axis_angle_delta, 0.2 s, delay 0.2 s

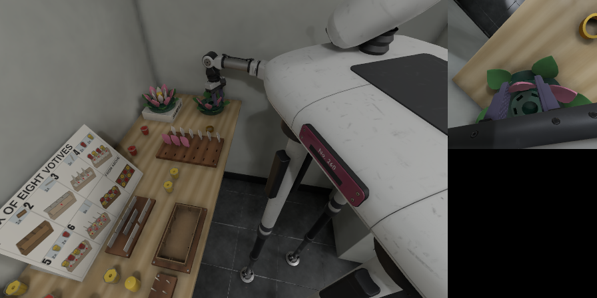R 807 140 75, -17 -12 -98, -52 86 -1, 41. Base. Camera -153 407 768, 65 -20 -74, -30 -95 0

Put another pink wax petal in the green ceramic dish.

position: 0.0 0.0 -1.0; rotation: -0.24 -0.90 0.37 0.1; gripper: 3.9
base: 0.0 0.0 0.0
